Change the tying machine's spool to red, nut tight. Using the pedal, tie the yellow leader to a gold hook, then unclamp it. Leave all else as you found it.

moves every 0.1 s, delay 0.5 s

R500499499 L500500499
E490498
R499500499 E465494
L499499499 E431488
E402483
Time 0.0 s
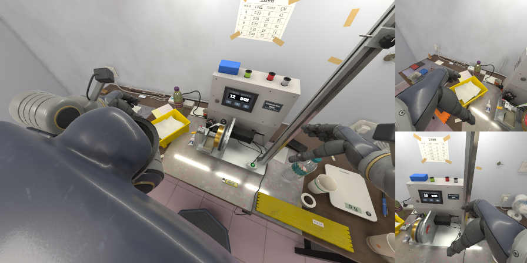C552 R571576300459581542561489579096t515488623i521606624m504606625r487607622l472604602e612596219 L450579334549581531549503413096t515512623i521394624m504394625r487393622l472396602e412598249 E542552

E386481
E390481
E412485
E447491
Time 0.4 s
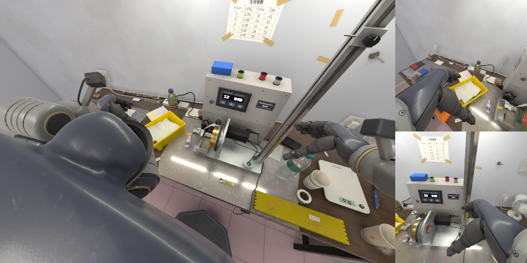C551 R565576305455581539554490583096t515488623i521606624m504606625r487607622l472604602e613596228 L442580329546581535556503417096t515512623i521394624m504394625r487393622l472396602e411598242 E537552

hold
hold
hold
hold
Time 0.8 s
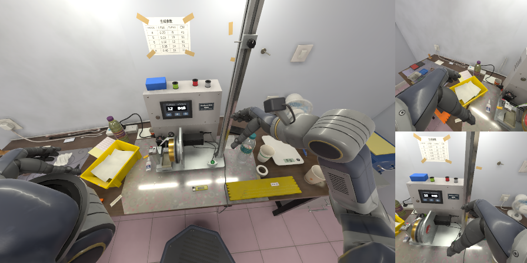C547 R525578325443581515511490599096t515488623i521606624m504606625r487607622l472604602e603598277 L404581291526581552587503451096t515512623i521394624m504394625r487393622l472396602e416600199 E510547

hold
hold
hold
Li499500500m500508500r500503501
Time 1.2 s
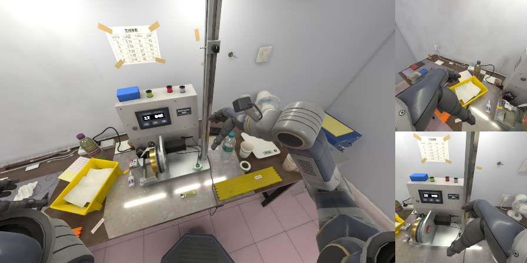C545 R513578327441581507498490599096t515488623i521606624m504606625r487607622l472604602e596598290 L397582277519581555593503463096t515512623i521394624m504394625r487393622l472396602e421600188 E503546

Li497500500m500530494r500525500l501510505
Li495500500m501553474r501555484l504540505
Li495500500m502550454r502558458l507562483
Lm502528458r502536446l506551456
Lr501511463l503523457
Ll500501478
Lm500501498l500499494
Lr501500499l501500498
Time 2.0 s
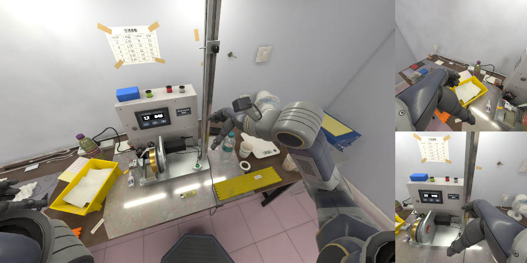C545 R513578327441581507498490599096t515488623i521606624m504606625r487607622l472604602e596598290 L397582277519581555593503463085t515512623i518395624m504428617r488424620l473412609e421600188 E503546

Ll501500498
Rt511507502i500505498m500502500
Rt543532499i502515493m500510498r500506498l499501499 Ll500500498
Rt559563483i504530481m500524494r498514495l496506496
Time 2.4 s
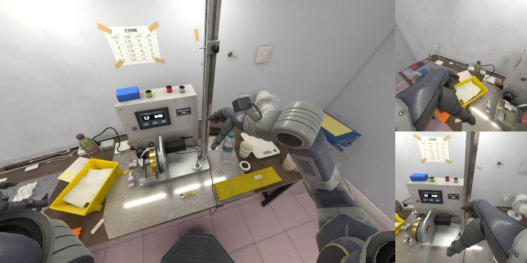C545 R513578327441581507498490599096t515488623i521606624m504606625r487607622l472604602e596598290 L397582277519581555593503463072t515512623i515395624m506456575r489460567l479462564e421600187 E503546

Rt544584463i505528479m500538483r496527485l492513490
Rt499585453i504523479m501534480r496529480l491515487 Ll500499499
Rt482554468m501516488l492512488
Rt483522487i500503497m500507493r499508493
Rt494503499i497492508m500498501r499502498
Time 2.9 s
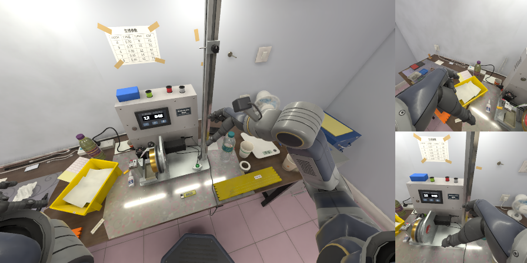C545 R513578327441581507498490599094t545506625i522616620m504613624r487610621l472604602e596598290 L397582277519581555593503463071t515512623i515395624m506457574r491460566l479461561e421600188 E503546

Rt495490508i491465526m499466519r500485512l499500499
Rt489477512i490434528m500416512r503440520l503470514
Rt479464509i494426517m501405476r506407491l512432502
Rt469457497i499444503m502435454r506420457l515427471
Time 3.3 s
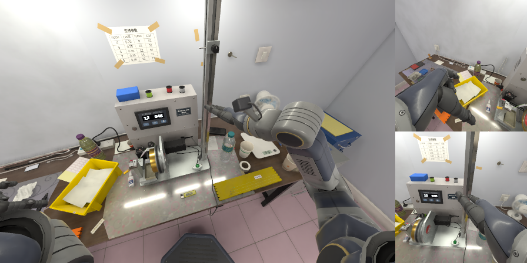C545 R513578327441581507498490599032t562600576i527644597m505650606r483642600l462618591e596598290 L397582277519581555593503463071t515512623i515395624m506457574r491460566l479461560e421600187 E503546

Rt475467495r503462448l510455457
Rt485482494l506489469
Rt493492497i500497499r501500491
Rt498498497i500497499m500499495r500500498l501501496
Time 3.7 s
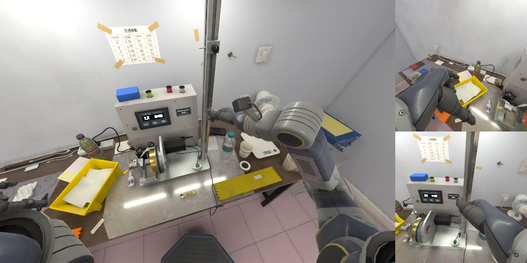C545 R513578327441581507498490599000t548578589i516580629m504567615r487578618l468583605e596598290 L397582277519581555593503463071t515512623i515395624m506457574r491460566l479461560e421600187 E503546

Rt498498498i501496499l501500498
hold
Ri500499500
hold
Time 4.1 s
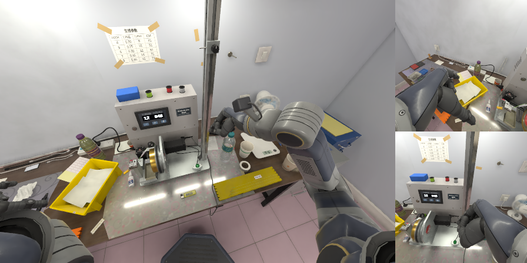C545 R513578327441581507498490599000t524547582i517553626m506544579r490540567l477539562e596598290 L397582277519581555593503463071t515512623i515395624m506457574r491460566l479461560e421600188 E503546

hold
hold
hold
hold
hold
